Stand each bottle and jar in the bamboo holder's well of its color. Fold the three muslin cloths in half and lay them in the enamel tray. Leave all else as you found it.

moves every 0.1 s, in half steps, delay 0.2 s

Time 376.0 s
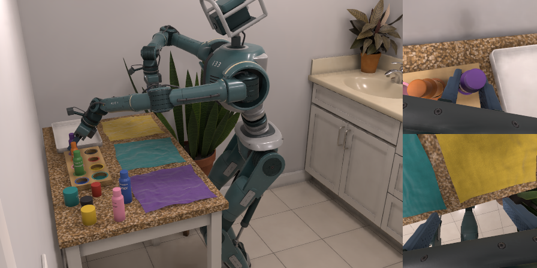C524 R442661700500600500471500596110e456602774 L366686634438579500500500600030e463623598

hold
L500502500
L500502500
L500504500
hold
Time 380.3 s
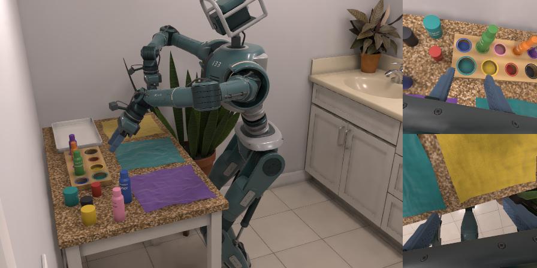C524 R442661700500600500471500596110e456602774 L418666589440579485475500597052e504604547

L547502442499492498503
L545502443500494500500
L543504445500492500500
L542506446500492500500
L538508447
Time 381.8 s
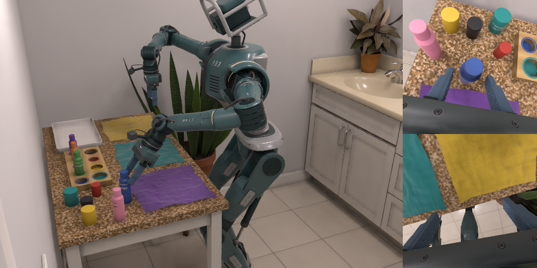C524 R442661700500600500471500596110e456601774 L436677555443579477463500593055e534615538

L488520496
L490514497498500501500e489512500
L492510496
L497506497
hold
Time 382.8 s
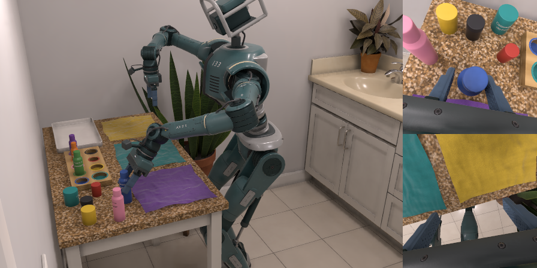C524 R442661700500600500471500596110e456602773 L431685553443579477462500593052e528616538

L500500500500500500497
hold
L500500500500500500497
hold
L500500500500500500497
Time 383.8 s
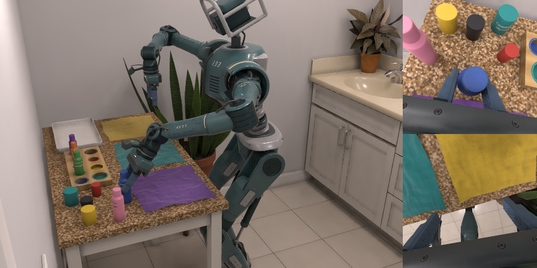C524 R442661700500600500471500596110e456602774 L431685553443579477462500593038e528616538

L502502499500500500497
hold
L502502499500500500497
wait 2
L500496500
L500490500
L498476501
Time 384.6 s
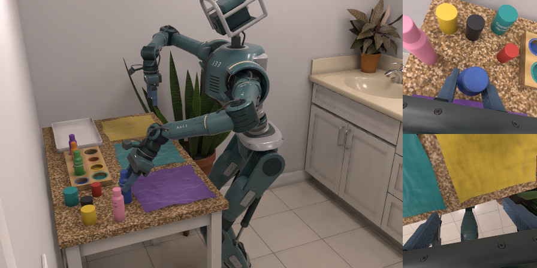C524 R442661700500600500471500596110e456602774 L431685553443579477463500593037e529616538

L498466501
L496456501500500500497
L491450505
L479450512
L465456520500502500500
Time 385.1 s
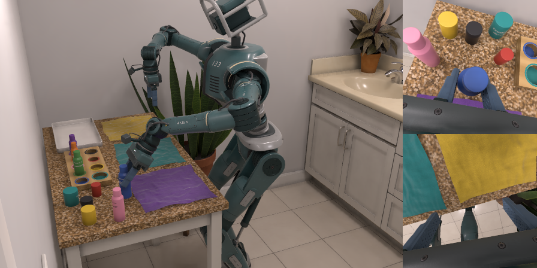C524 R442661700500600500471500596110e456602773 L431680553443579477462500593037e530615538

L449468528500504500500
L441480535500506500500e437476515
L436490539501510502500e434480518
L431492539501510502500e434482523
L430496541500510500500
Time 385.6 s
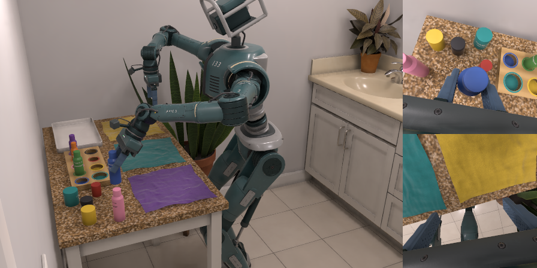C524 R442661700500600500471500596110e456602773 L421669559443579478465500594037e520611540

L432498541500510500500
L434500540500510500500
L436502535
L438506534501504502500
L444510532
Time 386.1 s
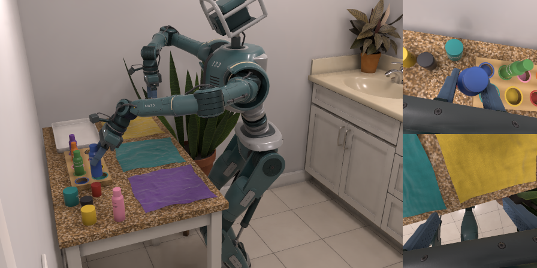C524 R442661700500600500471500596110e456602774 L403668569441579484474500596037e503608547

L455518528
L464524522498500501500
L477530513e472508521
L491530504
L500524500
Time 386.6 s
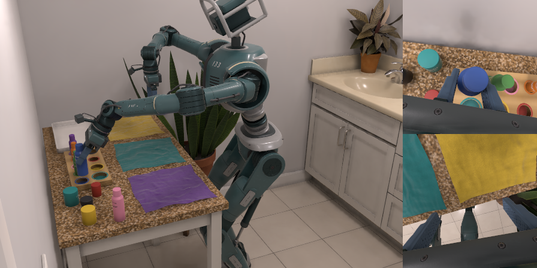C524 R442661700500600500471500596110e456602773 L389672577440579485475500597037e489610556

L500516500
hold
hold
hold
hold
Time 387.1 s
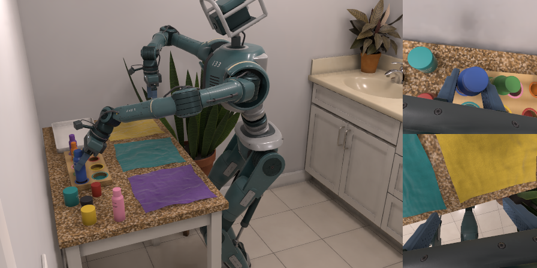C524 R442661700500600500471500596110e456602773 L388677578440579485475500597037e487612558

hold
L502500499
hold
L502498499
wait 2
L500500500
hold
L498500501
L498502501
hold
L500502500
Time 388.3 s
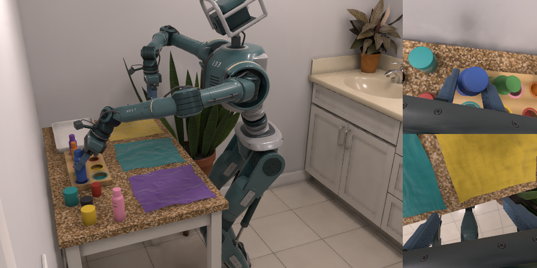C524 R442661700500600500471500596110e456602774 L388677578440579485475500597037e487612557

hold
L500502500
L500504500
hold
L500502500
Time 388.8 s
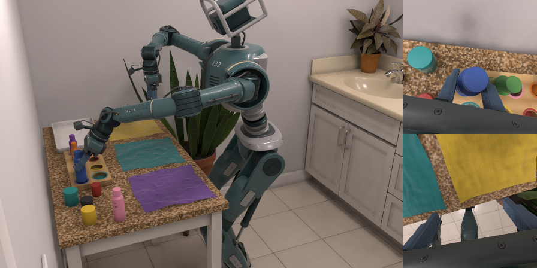C524 R442661700500600500471500596110e456602774 L388678578440579485475500597037e487612558

L500502500
L500504500
L500506500
L500506500
L500506500
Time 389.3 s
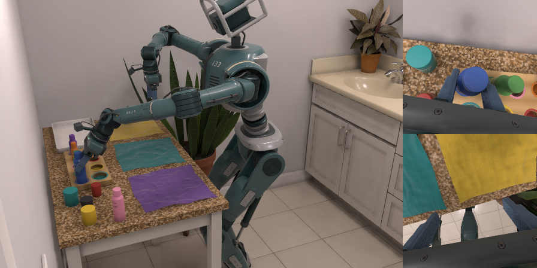C524 R442661700500600500471500596110e456602773 L388679578440579485475500597037e487613558

L501506502
L501506502
L500506500
L500506500
L500504500
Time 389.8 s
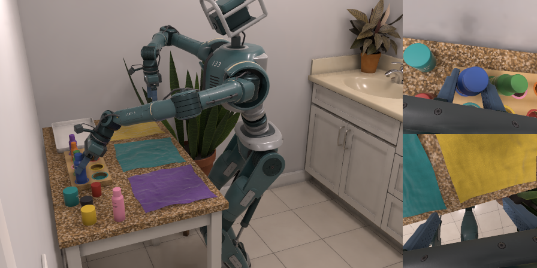C524 R442661700500600500471500596110e456602773 L388681578440579485475500597037e487614558

L500504500
hold
L501502502
hold
L500502500
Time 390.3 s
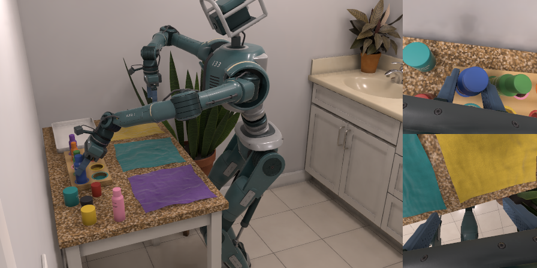C524 R442661700500600500471500596110e456602774 L388682578440579485475500597037e486615558

hold
hold
L500502500500500500508
hold
hold
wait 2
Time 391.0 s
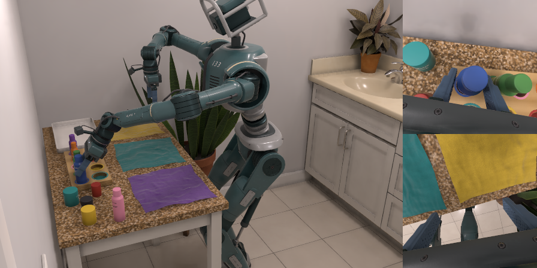C524 R442661700500600500471500596110e456602774 L388683578440579485475500597045e486615558

hold
L503496501
L504492500
L509488501
L511482502
L517476504
L519470506
L524466506e515474490
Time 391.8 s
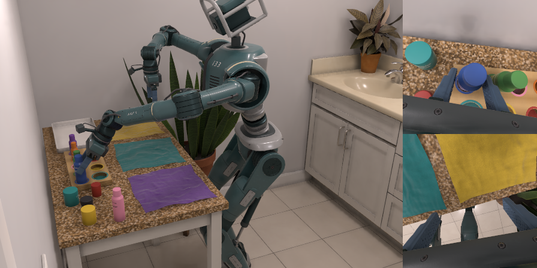C524 R442661700500600500471500596110e456602774 L389681578440579485475500597045e488614557

L526462507e519472489
L532458505e526478484
L536458499502498499500
L542462486502496499500
L547472472500496500503
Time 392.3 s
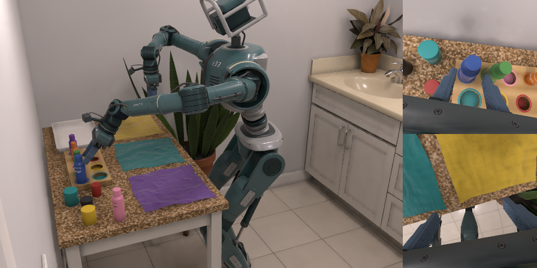C524 R442661700500600500471500596110e456602774 L396671580440579485475500597045e493608553

L553484459500494500500
L554492452499494498500
L553496448499492498500
L554498444500492500500
L553500442500492500500e566510475
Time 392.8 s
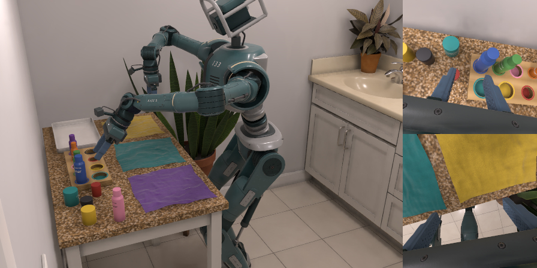C524 R442661700500600500471500596110e456602774 L409664572441579482471500596048e507607546

L554502439500492500504e563510480
L552506440500490500500e563510485
L552508440499490498504
L550506440499492498500
L550508439500492500500
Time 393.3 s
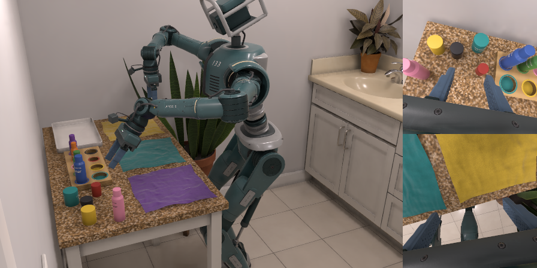C524 R442662700500600500471500596110e456602774 L423664556442578478464500593052e524610540

L548512439500492500500
L544516441500492500500
L534520442500494500500
L525528446500496500500
L505538457499496498500
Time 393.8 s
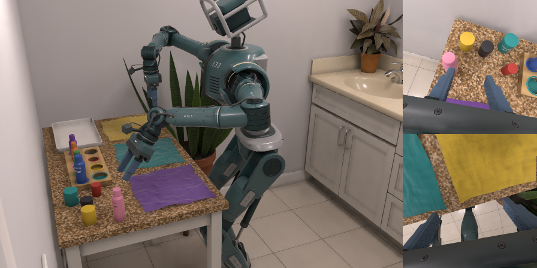C524 R442661700500600500471500596110e456602774 L436667540444579473457500590053e540616538

L489544470
L476544481
L475542486
L478536487e468490501
L481532488
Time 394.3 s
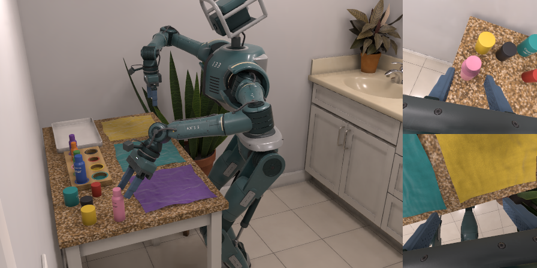C524 R442661700500600500471500596110e456602774 L436677530446579472455500589053e539617538

L482524492
L487522494
L492514496
L495508498
L497504499
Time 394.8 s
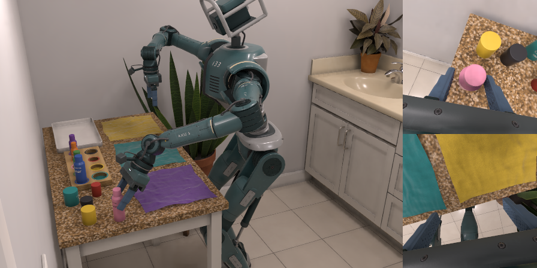C524 R442661700500600500471500596110e456602773 L431685527446579472455500589053e532616538

hold
hold
hold
L500500500500500500497
hold
L500500500500500500497
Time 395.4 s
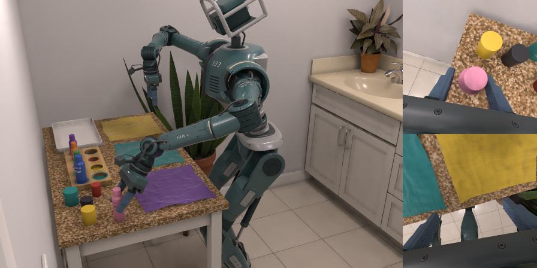C524 R442661700500600500471500596110e456602773 L430686527446579472455500589053e531616538

hold
L500500500500500500497
hold
L500500500500500500497
hold
